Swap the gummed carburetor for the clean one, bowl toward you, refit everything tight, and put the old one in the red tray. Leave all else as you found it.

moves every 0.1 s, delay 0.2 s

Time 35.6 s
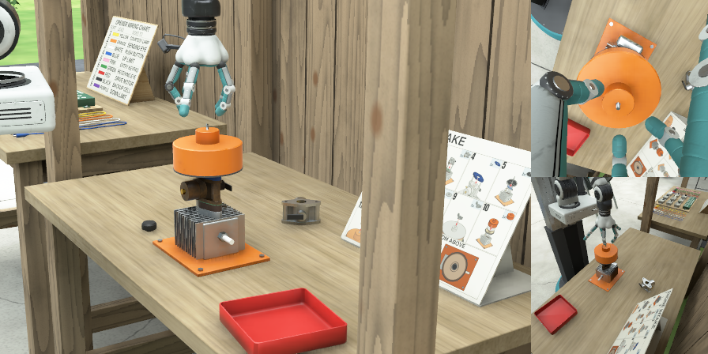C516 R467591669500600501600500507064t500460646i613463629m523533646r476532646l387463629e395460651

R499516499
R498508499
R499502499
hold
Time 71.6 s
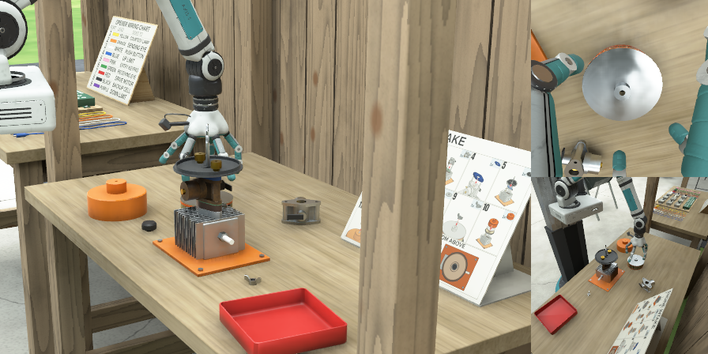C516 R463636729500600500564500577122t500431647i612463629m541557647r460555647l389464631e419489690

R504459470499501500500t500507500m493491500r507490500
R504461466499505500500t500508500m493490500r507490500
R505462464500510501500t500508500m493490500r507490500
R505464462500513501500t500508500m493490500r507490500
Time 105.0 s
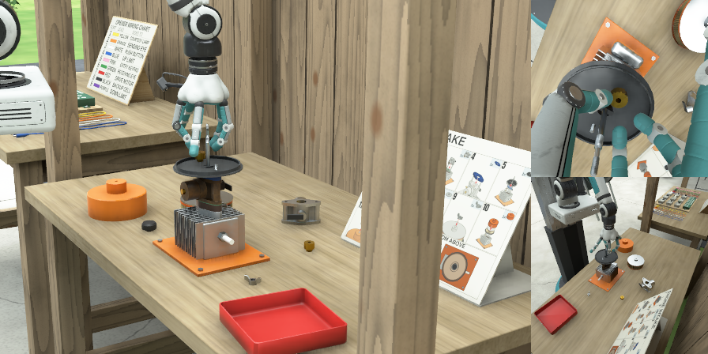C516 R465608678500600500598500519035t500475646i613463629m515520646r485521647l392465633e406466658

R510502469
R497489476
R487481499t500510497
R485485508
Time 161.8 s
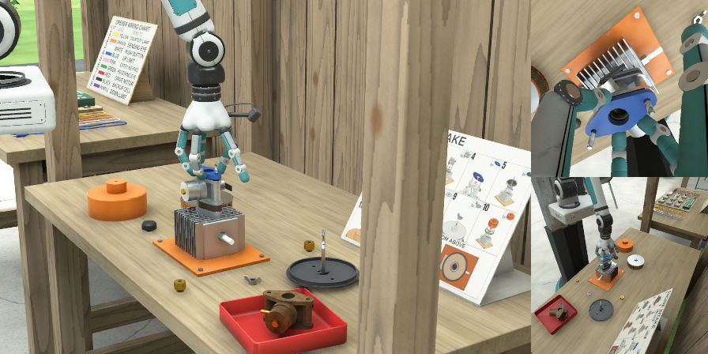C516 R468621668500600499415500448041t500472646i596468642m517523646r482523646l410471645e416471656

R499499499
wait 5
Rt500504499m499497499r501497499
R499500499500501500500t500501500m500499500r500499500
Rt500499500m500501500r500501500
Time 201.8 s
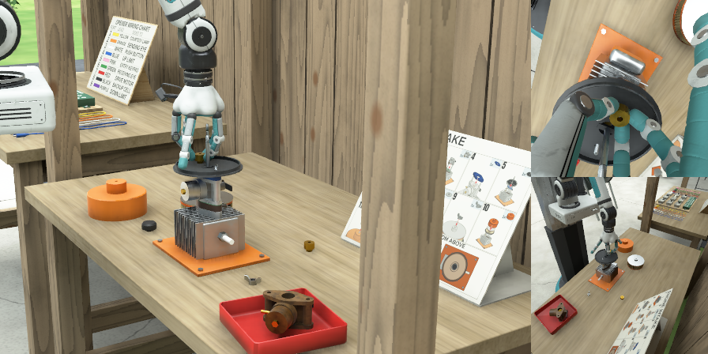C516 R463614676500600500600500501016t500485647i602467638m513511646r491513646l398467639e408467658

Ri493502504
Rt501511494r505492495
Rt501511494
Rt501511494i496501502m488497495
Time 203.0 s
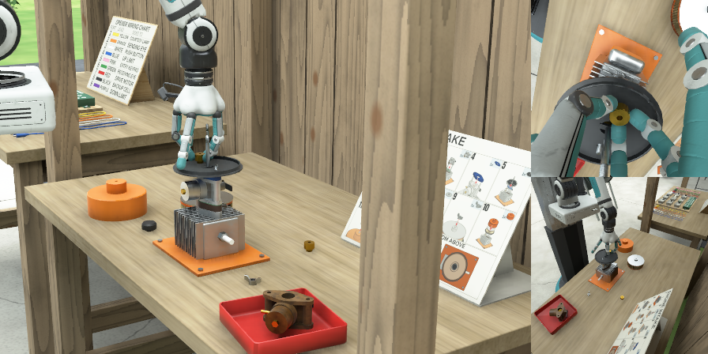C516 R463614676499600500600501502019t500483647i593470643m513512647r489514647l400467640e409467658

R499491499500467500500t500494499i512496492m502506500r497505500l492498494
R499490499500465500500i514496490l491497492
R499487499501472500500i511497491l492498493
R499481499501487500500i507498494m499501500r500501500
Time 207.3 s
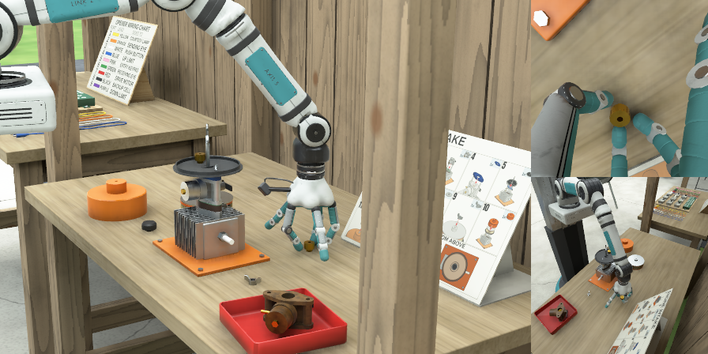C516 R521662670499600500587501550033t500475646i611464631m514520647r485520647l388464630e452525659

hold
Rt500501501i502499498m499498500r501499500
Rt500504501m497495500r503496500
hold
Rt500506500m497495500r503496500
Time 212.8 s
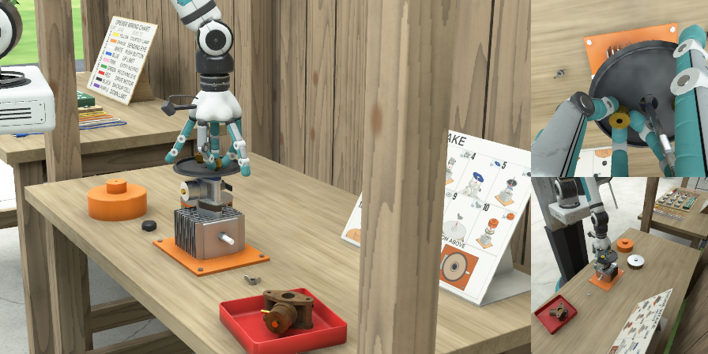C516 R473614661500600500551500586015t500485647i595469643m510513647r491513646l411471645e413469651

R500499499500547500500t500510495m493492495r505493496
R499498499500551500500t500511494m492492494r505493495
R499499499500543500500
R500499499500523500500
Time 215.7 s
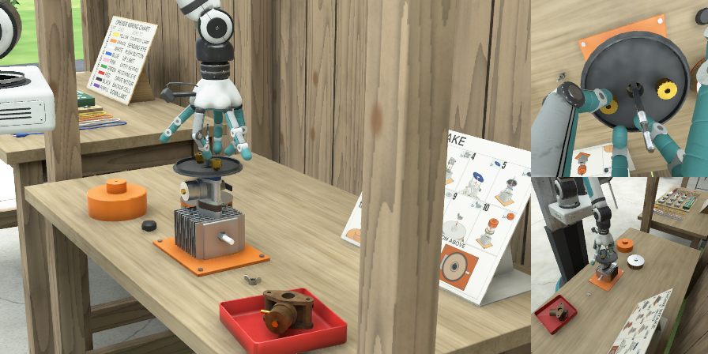C516 R474607662500600500562500578035t500475646i613463629m515520647r486521647l389464631e411468651

R477502521
R474489505t500502500
R494482487t500508497
R515496485
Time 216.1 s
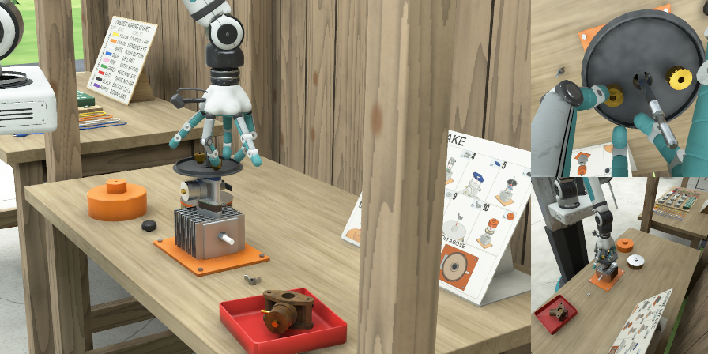C516 R473611666499600500562501579038t500470648i613463629m515520647r486521647l389464631e410467653

R523513496
R502513512
R477502520t500499501
R474490506t500502500
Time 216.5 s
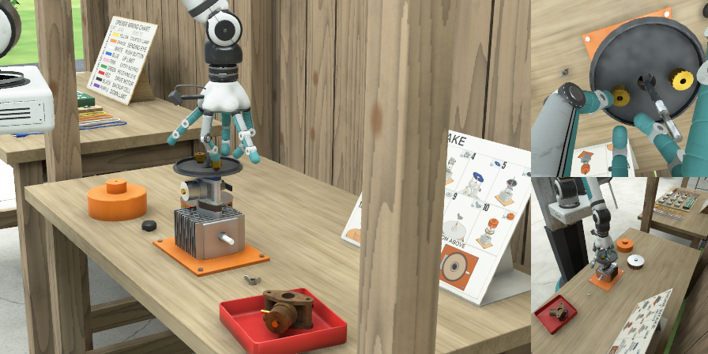C516 R478611662499600500562500578034t500475646i613463629m515520647r486521647l389464631e414470652

R490485490t500510498
R514496486
R523513495t500501500
R502514511
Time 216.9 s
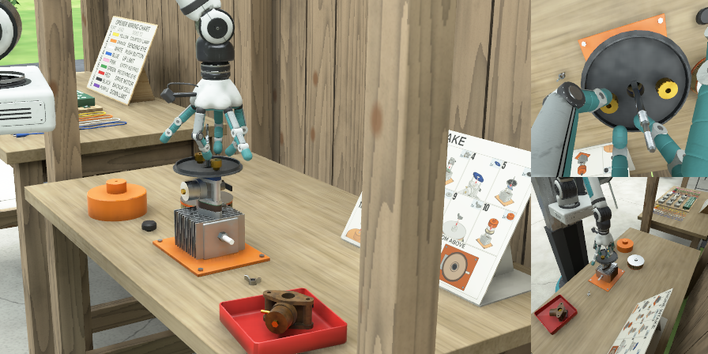C516 R473608663500600500562500579035t500474647i613463629m515520647r486521647l389464631e409467652

R477502520t500499500
R474490506
R494483489t500510496
R515496485
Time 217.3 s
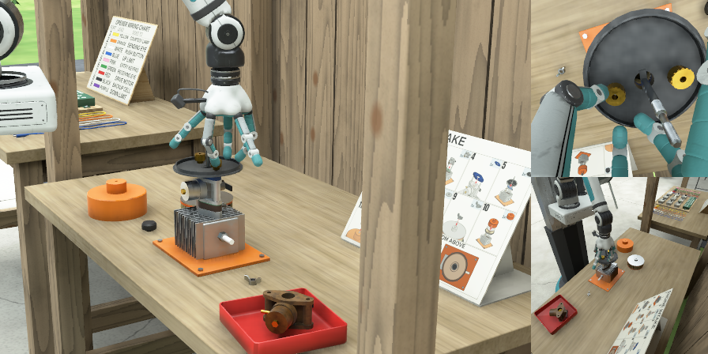C516 R473611665499600500562501579038t500469649i613463629m515520647r486521647l389464631e411468653

R522513495t500501500
R501513512
R477502521
R474490506
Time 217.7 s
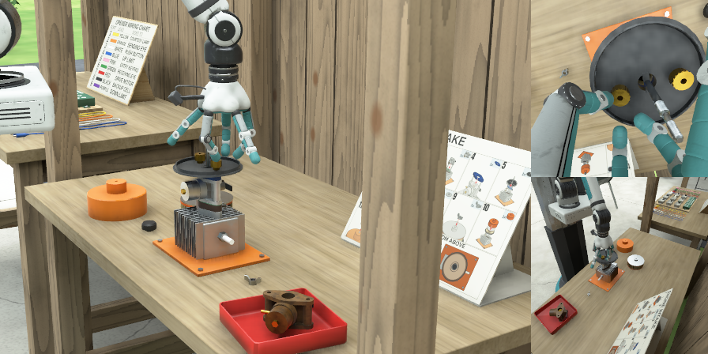C516 R478611662499600500562500578034t500476646i613463629m515520647r486521647l389464631e414470652

R491481489t500510497
R501485485
Rt500501499
R500499498t500499500
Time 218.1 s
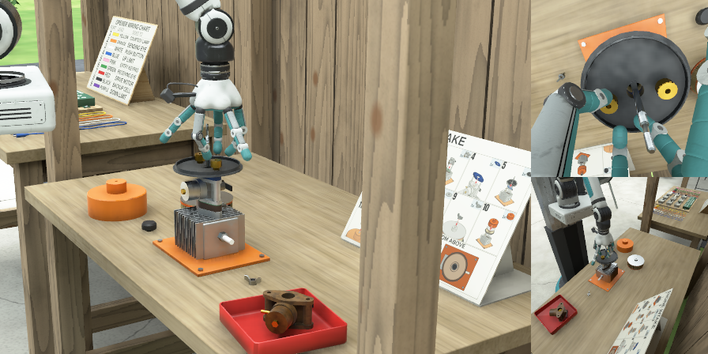C516 R473607662500600500562500578034t500475647i613463629m515520647r486521647l389464631e408466651

hold
hold
hold
hold
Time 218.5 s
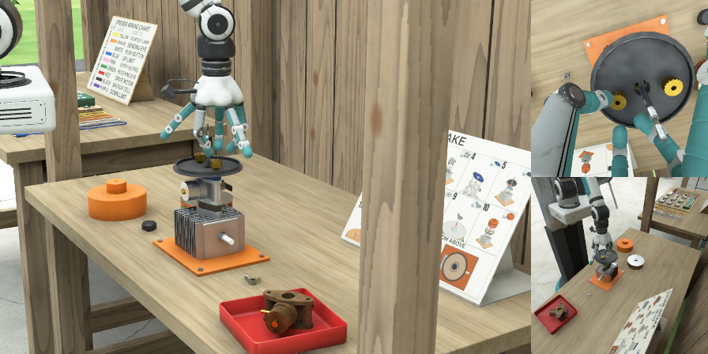C516 R473606662499600500562500578035t500475647i613463629m515520647r486521647l389464631e408466651

hold
hold
R513510499
R522519501
R502515512
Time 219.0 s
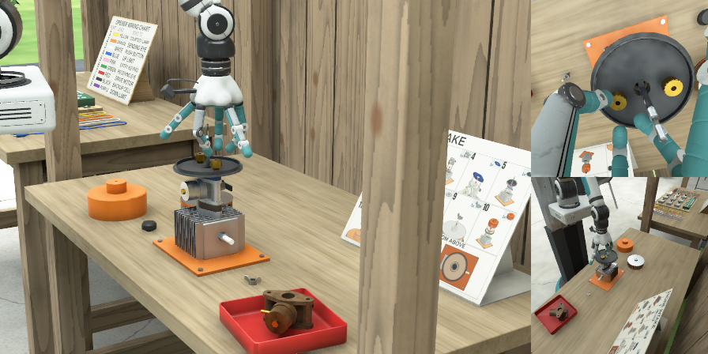C516 R475608661500600500562500578035t500475647i613463629m515520647r486521647l389464631e411468651

R477502520
R475489505
R495483488t500509497
R515496485
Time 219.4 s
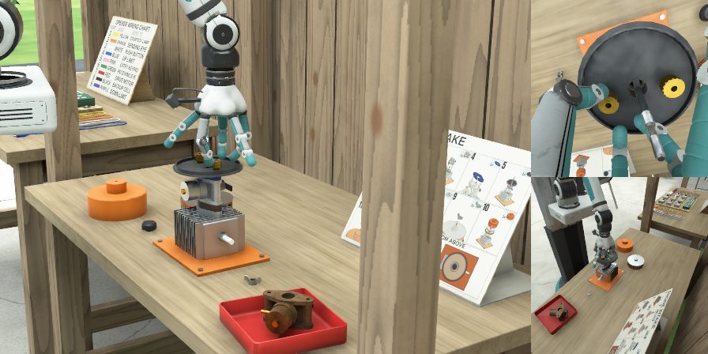C516 R473610665500600500562500578036t500472647i613463629m515520647r486521647l389464631e410467653

R523513495t500501500
R502514511
R477502521
R474489506
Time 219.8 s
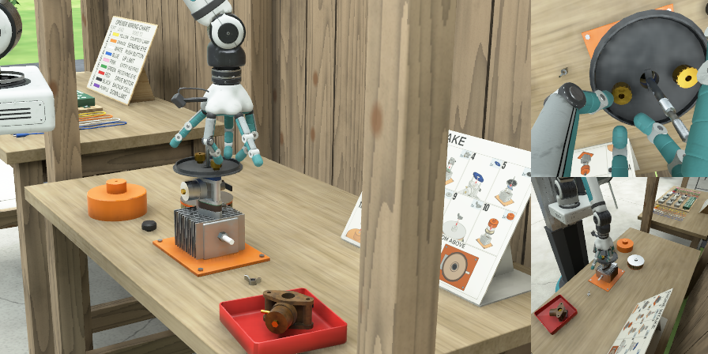C516 R479612662499600500562500578035t500475646i613463629m515520647r486521647l389464631e414470652

R493483489t500510497
R515496485
R523514495t500501500
R502514511t500499500
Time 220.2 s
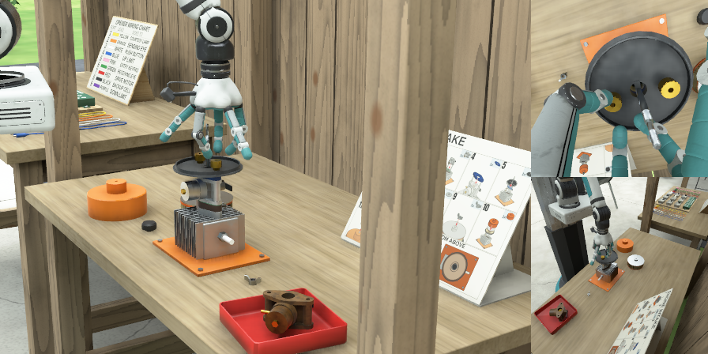C516 R475608662500600500562500578034t500475647i613463629m515520647r486521647l389464630e411468651

R477502520
R474489506
R493482489t500509497
R515496485
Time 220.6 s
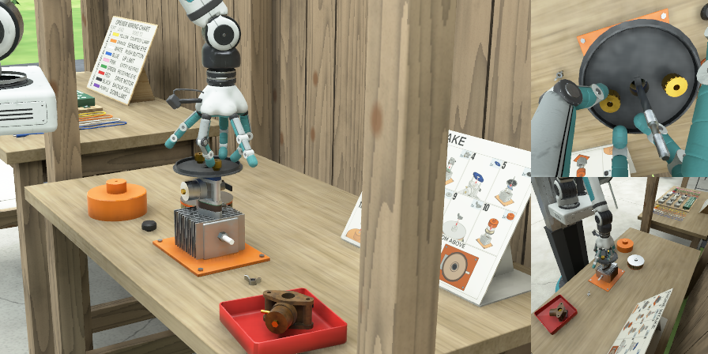C516 R473610665500600500562500579037t500472648i613463629m515520647r486521647l389464630e411468653

R522514495
R501514512
R477502521t500499500
R475489506t500503499
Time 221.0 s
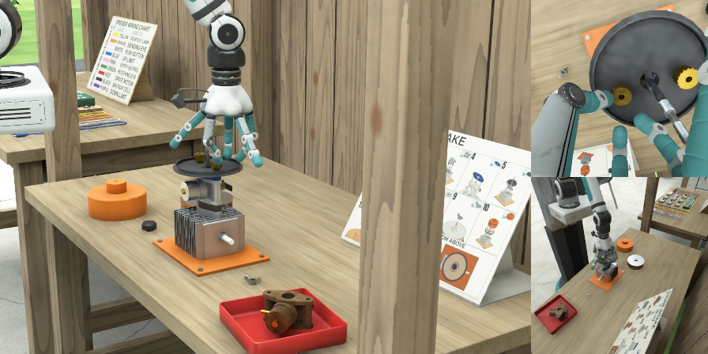C516 R479612662499600500562500578035t500474646i613463629m515520647r486521647l389464630e414470652

R495482488t500509498
R515496484t500504499
R523513495t500501500
R502514512
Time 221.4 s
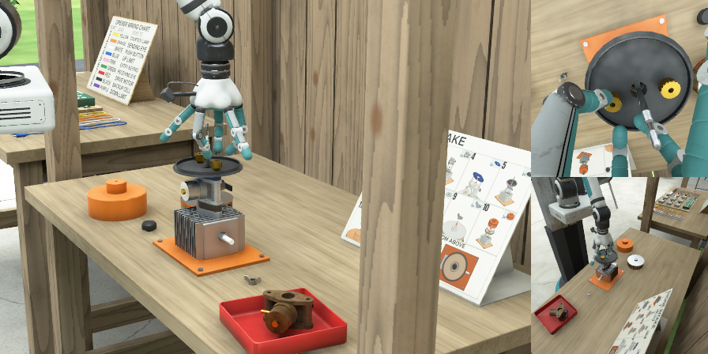C516 R474608662500600500562500578035t500475647i613463629m515520647r486521647l388464630e409467652

R477502521
R474489505
R492483489t500510497
R515496485
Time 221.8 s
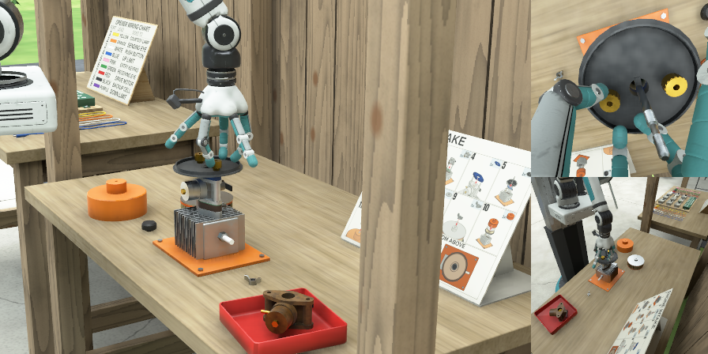C516 R473612665499600500562501579039t500469649i613463629m515520647r486521647l388464630e413469653

R523513495t500501500
R502514512t500499500
R477502521
R474489506
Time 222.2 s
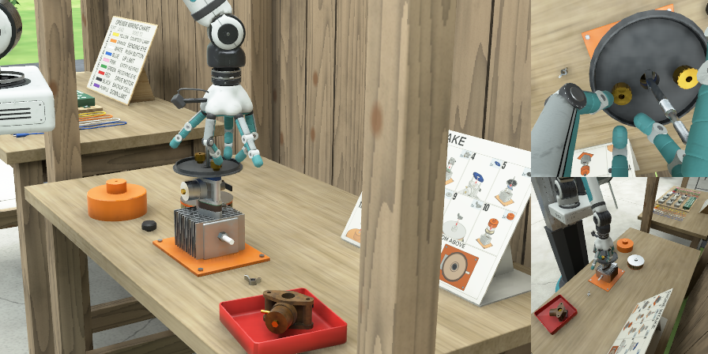C516 R479612663500600500562500579036t500472648i613463629m515520647r486521647l388464630e415470653

R493483488t500510497
R515496485
R523513495t500501500
R502514511
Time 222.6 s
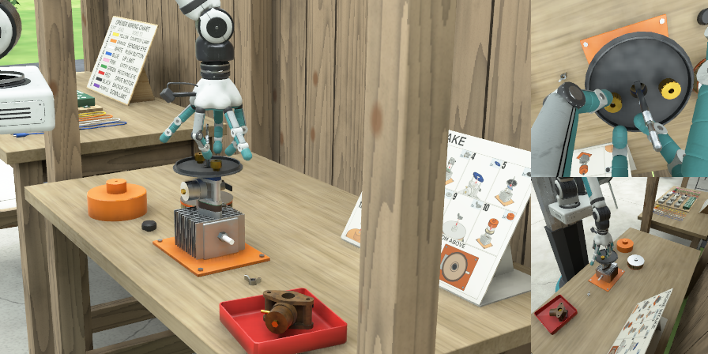C516 R474608662500600500562500578035t500475646i613463629m515520647r486521647l388464630e409467652

R477502520
R474489506
R493483489t500509497
R515496485
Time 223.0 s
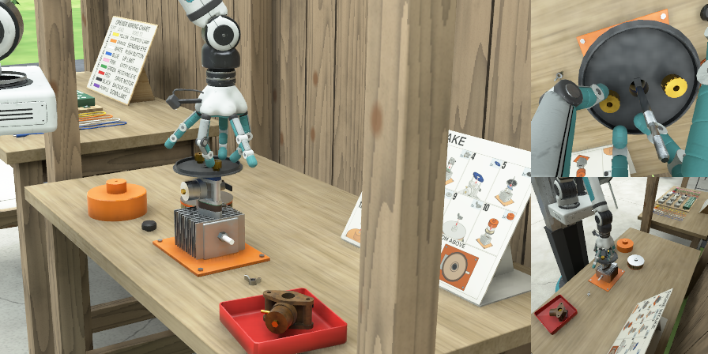C516 R473612665499600500562501579038t500469648i613463629m515520647r486521647l388464630e413469653

R523513495t500501500
R502514512
R477504520t500499500
R473500504
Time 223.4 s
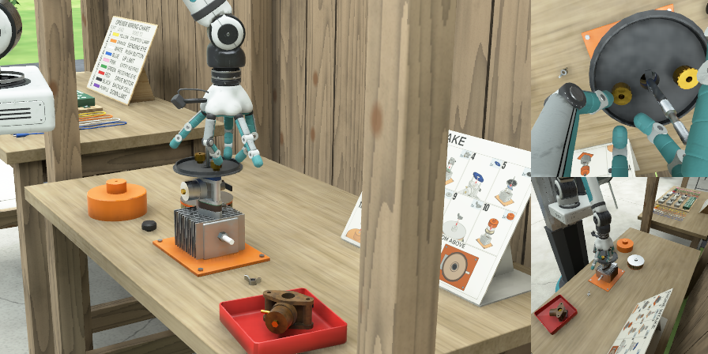C516 R479612663500600500562500579037t500472648i613463629m515520647r486521647l388464630e415470653

R490499486t500509497
R500499483
Rt500501500
hold
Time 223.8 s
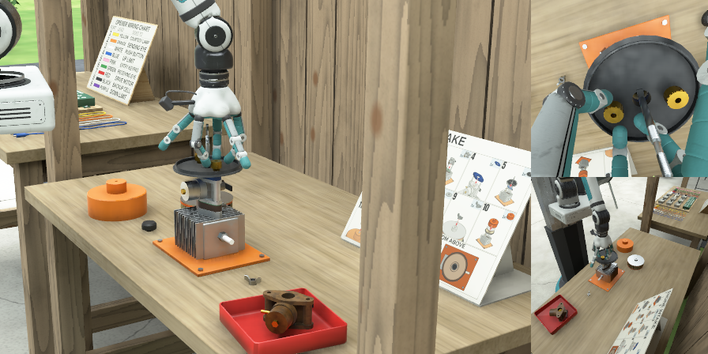C516 R472612661500600500562500578035t500475646i613463629m515520647r486521647l388464630e412468652

hold
R514499501
R524499504
R503500514
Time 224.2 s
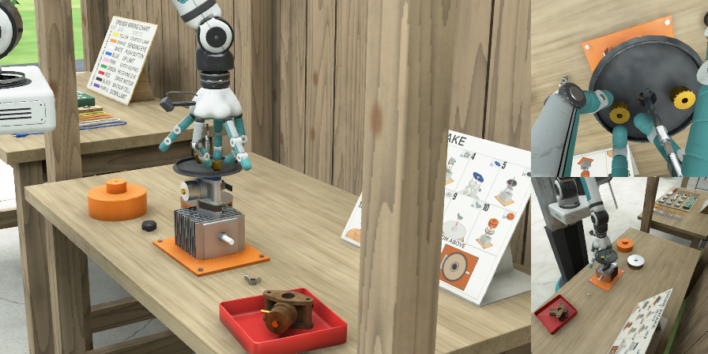C516 R473612661500600500562500578034t500475647i613463629m515520647r486521647l388464630e412468651

R477497521
R476489506
R496483487t500509497
R515496484
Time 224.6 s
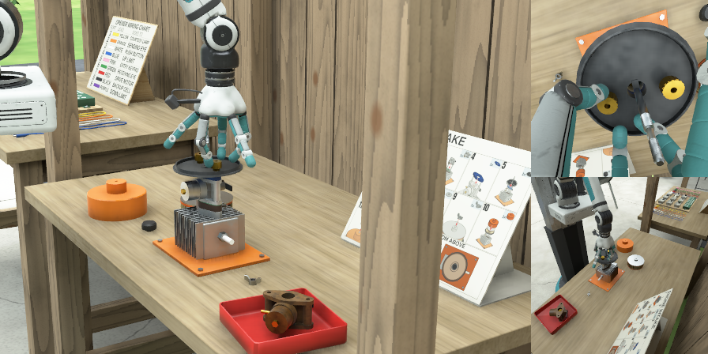C516 R473612666499600500562501579038t500470648i613463629m515520647r486521647l388464630e413469653

R522513495t500501500
R501514512t500499500
R477502520
R474490506
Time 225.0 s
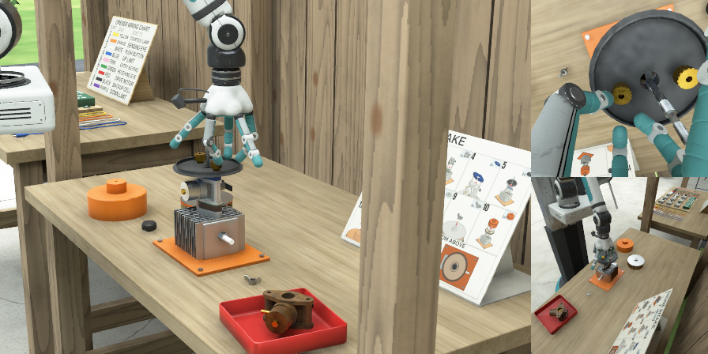C516 R479612663500600500562500579036t500472647i613463629m515520647r486521647l388464630e415470653

R494483489t500510497
R515496485t500503499
R523513495t500501500
R502514511
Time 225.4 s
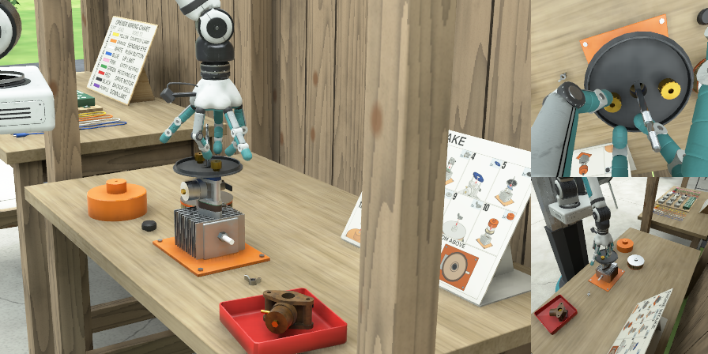C516 R474608662500600500562500578035t500475646i613463629m515520647r486521647l388464630e410467652

R477504520
R475502505
R491503485t500510497
R500502482
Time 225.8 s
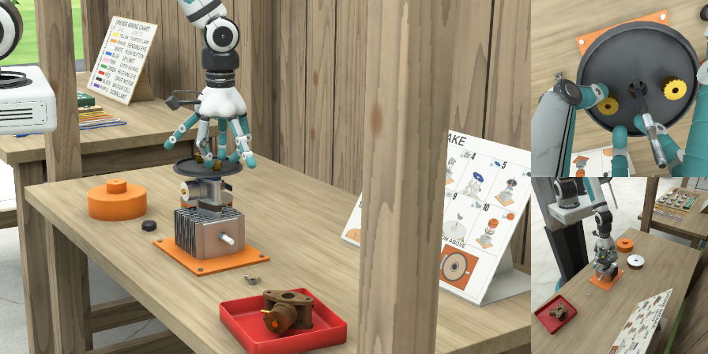C516 R473613665499600500562501579038t500470648i613463629m515520647r486521647l388464630e413469653

Rt500501500
Rt500499500
hold
Rt500502500m499499500r501498500l499500499
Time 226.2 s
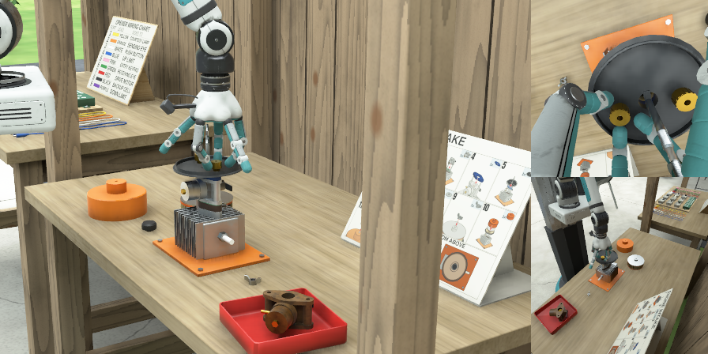C516 R473614661499600500562500578034t500475647i613463629m515520647r486521647l388464630e413469651

Rt500505500m497496500r503495500
R499500499500501500500
Rt500505500m497496500r503495500
R499499499500501500500t500505500m497496500r503495500
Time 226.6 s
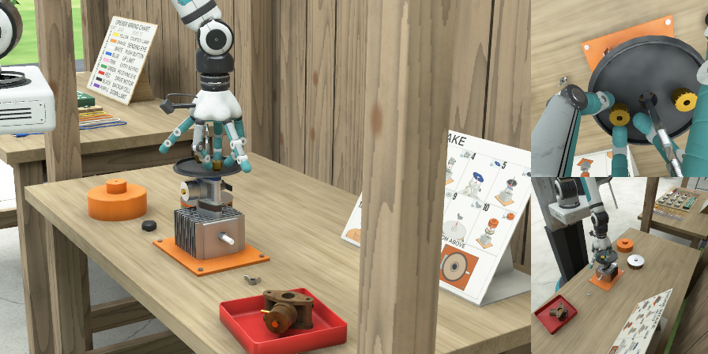C516 R473614661500600500563500578029t500478647i613463629m514519647r487518647l389464631e413469651

Rt500505500m497496500r503495500
R499499499500501500500t500505500m496495500r504495500
Rt500501500m499499499r502498499
R499500499500505500500t500504497i498501502m497496497r504495496l499500499
